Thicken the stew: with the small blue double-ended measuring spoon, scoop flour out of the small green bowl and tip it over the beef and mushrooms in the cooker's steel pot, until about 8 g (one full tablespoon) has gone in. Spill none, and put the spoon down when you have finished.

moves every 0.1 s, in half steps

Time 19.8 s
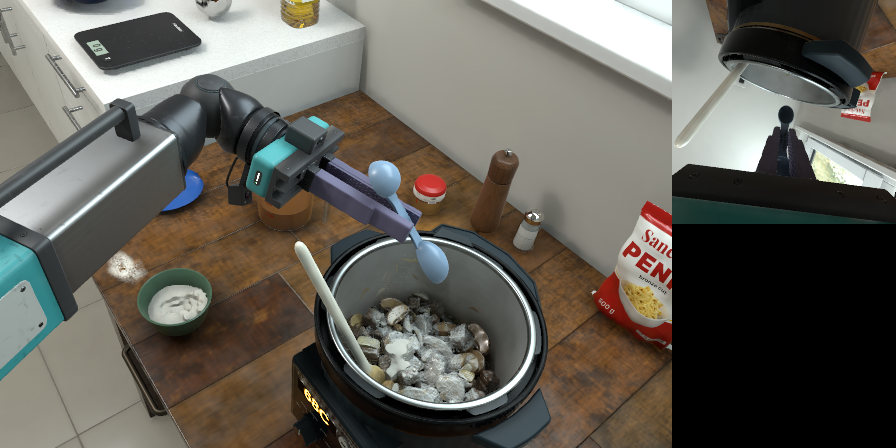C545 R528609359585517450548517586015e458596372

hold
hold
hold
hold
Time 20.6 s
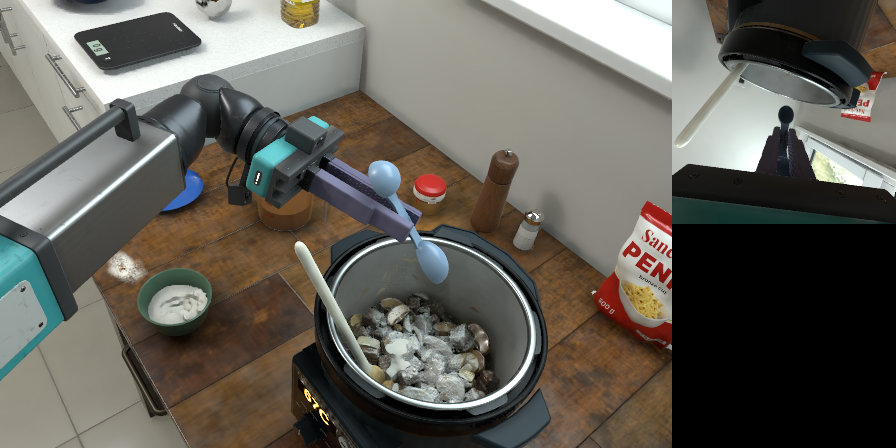C545 R528609359585517450548517586015e458596372

hold
hold
hold
R501500501495498506500
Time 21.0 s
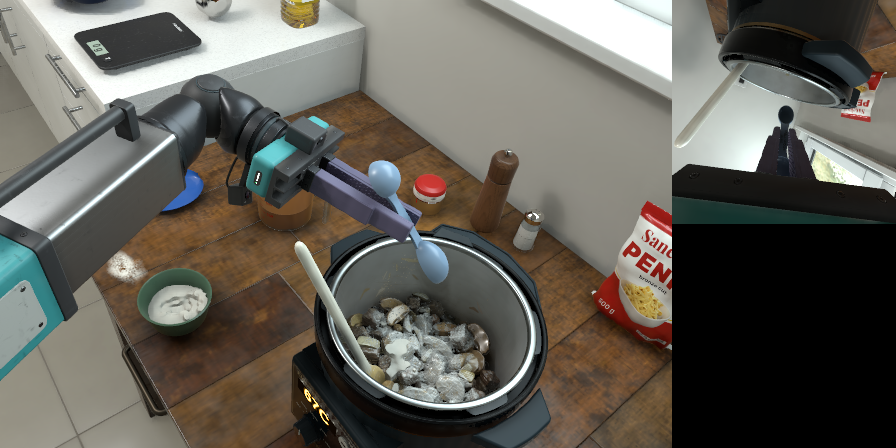C545 R528609359585518450547518586015e458596372

R503500503485496514500
R505500507475492526500
R503502511462488536500
R491500519454480545500
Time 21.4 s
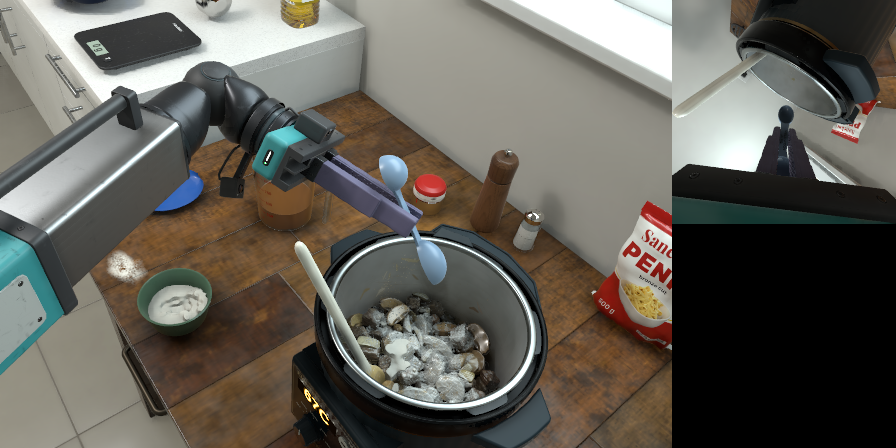C545 R529609360584525451535546582015e459593372

R476496527452470551500
R448490534455462551500
R424490540458456551500
R408496546460448550500
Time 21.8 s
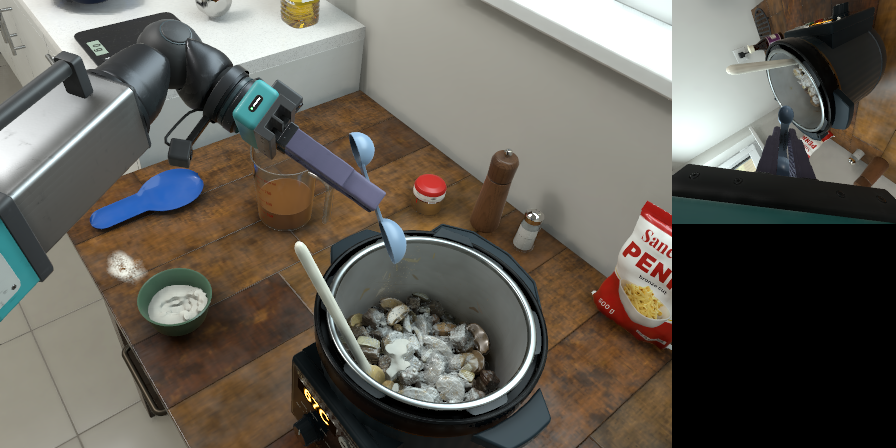C545 R517607368584542465489575565015e450582370

R401500545462444549500
R399510541462440549500
R402520538462440549500
R407530535463438550500
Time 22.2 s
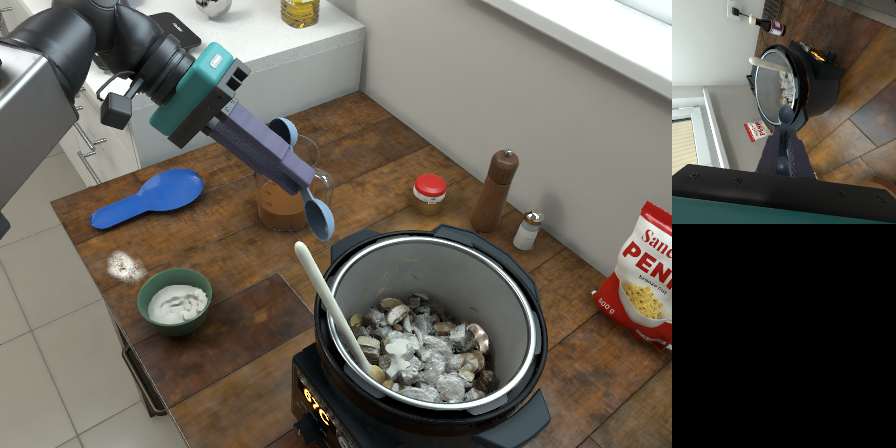C545 R495610377575564485440576527015e436571364

R411536528465436549500
R416544525466434547500
R419550522466434547500
R422556519469432547500
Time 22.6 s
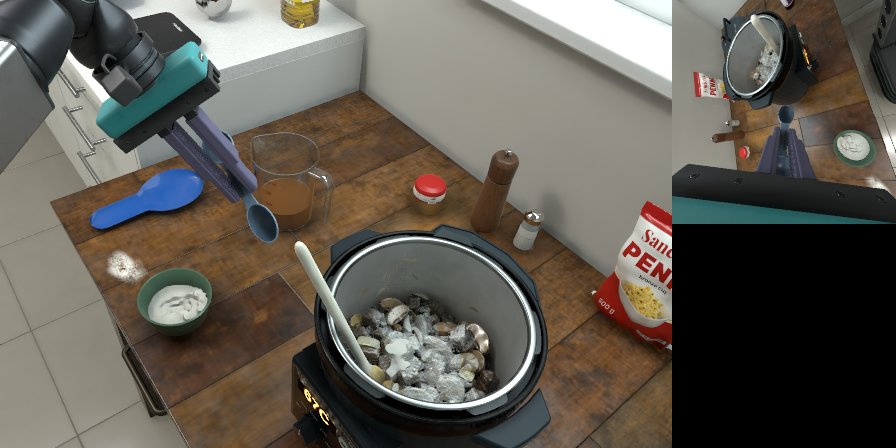C545 R478620382553585498418551474015e433566360

R423560514472432547500
R426566511476430548500
R430570510480428546500
R431572508484428548500
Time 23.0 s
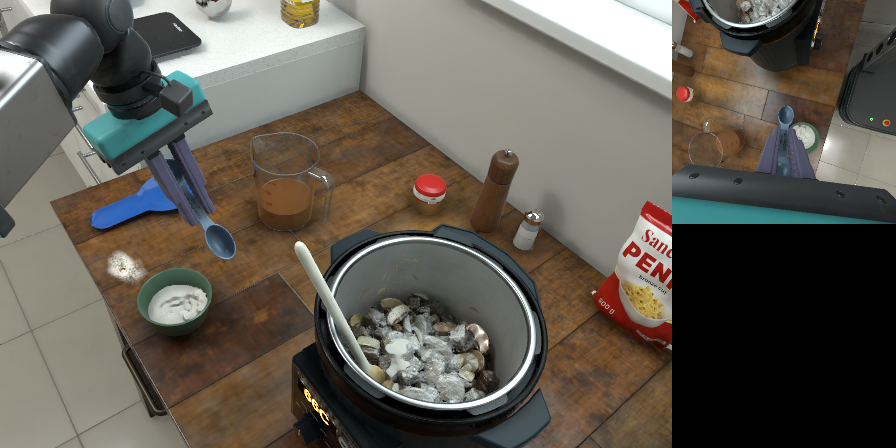C545 R462634384521598502433516428015e437569360

R431576508489428549500
R432580507494428548500
R434578505500430548500
R441572506505438545500
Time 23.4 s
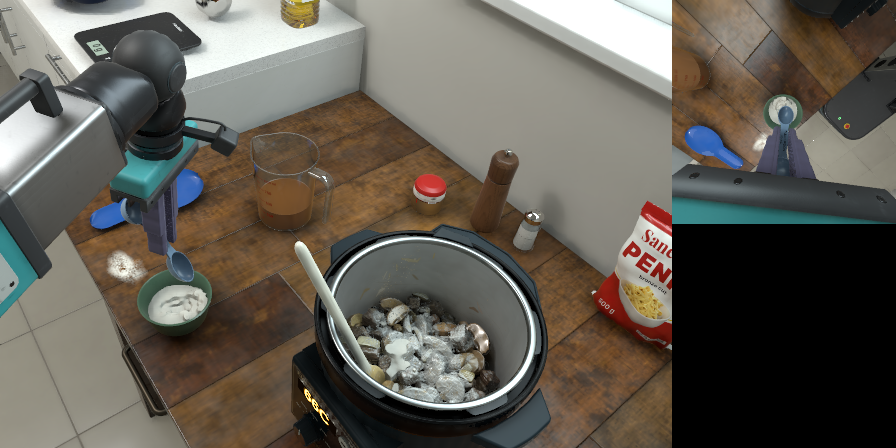C545 R448650385486599501476497403015e446581362

R451562504509450538500
R466546502507464528500
R477528501505478518500
R489514501503490508500
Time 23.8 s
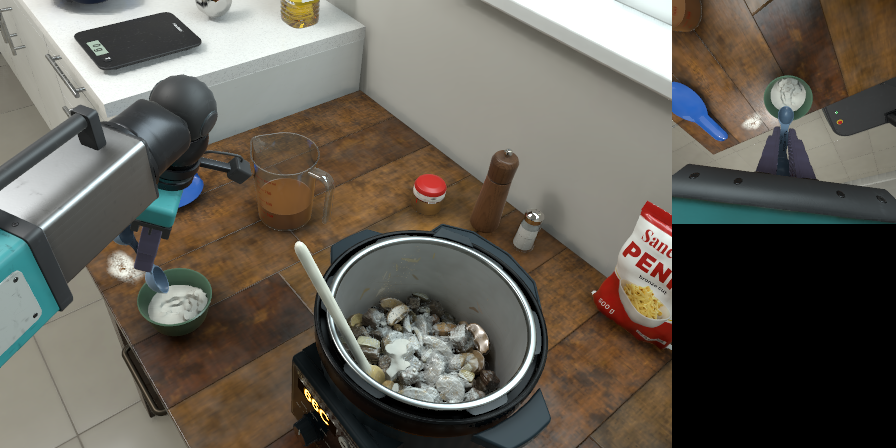C545 R441659386468595500500500400015e452593364

hold
R501500499500500500500
hold
hold
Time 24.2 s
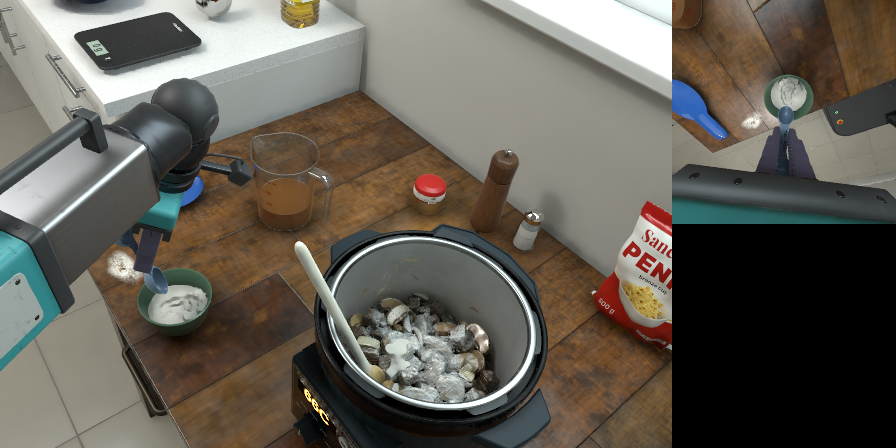C545 R441659386467595500500500400015e453593363

R503500500
hold
R500500500
hold
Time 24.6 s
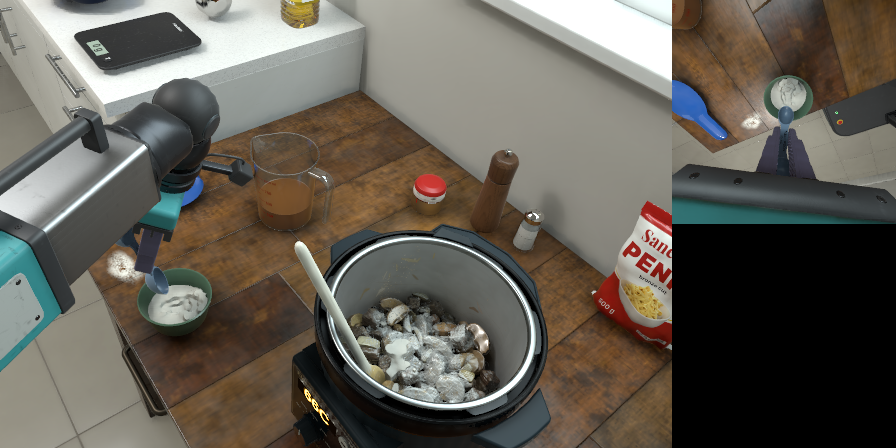C545 R441659386467595500500500400015e453593363

hold
hold
hold
hold
